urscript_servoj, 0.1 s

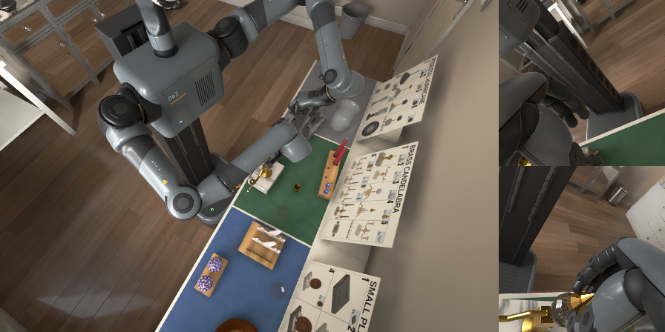R joints 65 21 -60 98 104 -92 -72, 380 100 197, 0 -2 -100, -93 37 0, 23, tips 17 27 124, 25 66 125, 6 67 124, -13 40 66. L joints 102 94 -106 120 137 -91 -119, 377 303 269, -1 1 -100, 90 43 -1, 45, tips 17 -16 124, 26 -77 125, 6 -78 125, -13 -40 67. Torso joints 685. Base. Camera 626 -284 996, -30 33 -89, 74 67 0
servoj([1.1281, 0.3737, -1.0551, 1.7099, 1.8186, -1.6073, -1.2600]) # right
rq_move(193) # right
set_thumb([0.017, 0.027, 0.124]) # right
set_index([0.025, 0.066, 0.125]) # right
set_middle([0.006, 0.067, 0.124]) # right
set_ring([-0.013, 0.040, 0.066]) # right
servoj([1.7861, 1.6381, -1.8512, 2.0886, 2.3880, -1.5960, -2.0685]) # left
rq_move(134) # left
set_thumb([0.017, -0.016, 0.124]) # left
set_index([0.026, -0.077, 0.125]) # left
set_middle([0.006, -0.078, 0.125]) # left
set_ring([-0.013, -0.040, 0.067]) # left
set_torso([0.685])
set_base([0.000, 0.000, 0.0000])

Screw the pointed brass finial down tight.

servoj([1.0852, 0.4295, -1.0428, 1.7911, 1.7707, -1.5081, -1.0931]) # right
rq_move(206) # right
set_index([0.024, 0.062, 0.125]) # right
set_middle([0.006, 0.063, 0.124]) # right
set_ring([-0.013, 0.040, 0.067]) # right
servoj([1.7866, 1.6389, -1.8509, 2.0898, 2.3880, -1.5960, -2.0678]) # left
rq_move(133) # left
set_index([0.026, -0.078, 0.125]) # left
set_ring([-0.013, -0.041, 0.066]) # left
set_base([0.000, 0.000, -0.0001])
